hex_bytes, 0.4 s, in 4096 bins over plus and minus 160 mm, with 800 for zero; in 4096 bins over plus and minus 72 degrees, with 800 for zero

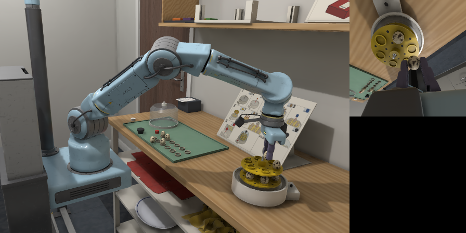R 297 345 789, 0 100 1, -4 1 -100, 24. Base. Camera 514, 1 30 96, 100 -4 0

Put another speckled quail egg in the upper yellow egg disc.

805808897800800800B32800800800
